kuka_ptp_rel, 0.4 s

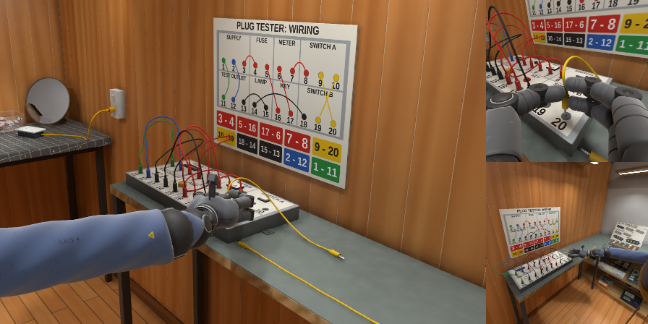R joints 2 30 -20 92 -25 10 117, 780 -150 97, 70 70 -15, 70 -71 -6, 0, tips 0 -14 160, 15 6 160, -15 12 160. Torso joints 929. Base. Camera 244 -1148 546, 47 83 -30, 87 -49 1

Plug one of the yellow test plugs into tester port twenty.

PTP_REL {A1 0.04, A2 0.35, A3 -0.48, A4 0.41, A5 0.47, A6 -1.19, A7 -1.79}
GRIP(0.5)
